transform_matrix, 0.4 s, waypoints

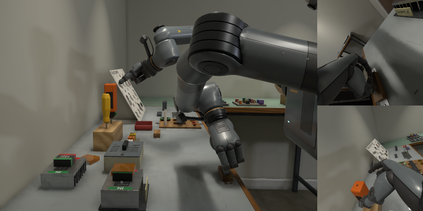R 666 -298 1090, 82 4 -58, 5 -100 0, 54, tips 17 -1 124, 28 94 125, 6 44 75, -13 40 66. L 309 28 874, -28 -5 -96, 19 -98 0, 0, tips 17 -35 108, 25 -54 110, 6 -44 69, -13 -41 62. Base. Camera 413 770 1160, 11 -98 -15, -99 -11 1
right matrix: 0.575 0.051 0.817 0.666 0.031 -0.999 0.040 -0.298 0.818 0.002 -0.576 1.090; gripper: 0.054; thumb: 0.017 -0.001 0.124; index: 0.028 0.094 0.125; middle: 0.006 0.044 0.075; ring: -0.013 0.040 0.066
left matrix: 0.942 0.191 -0.277 0.309 0.185 -0.982 -0.050 0.028 -0.282 -0.004 -0.960 0.874; gripper: 0.000; thumb: 0.017 -0.035 0.108; index: 0.025 -0.054 0.110; middle: 0.006 -0.044 0.069; ring: -0.013 -0.041 0.062
base: 0.000 0.000 0.000

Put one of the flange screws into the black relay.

right thumb: 0.017 -0.002 0.124; ring: -0.013 0.041 0.066
left matrix: 0.942 0.191 -0.277 0.309 0.185 -0.982 -0.050 0.029 -0.282 -0.004 -0.959 0.892; thumb: 0.018 -0.038 0.106; index: 0.025 -0.051 0.108; middle: 0.006 -0.044 0.070
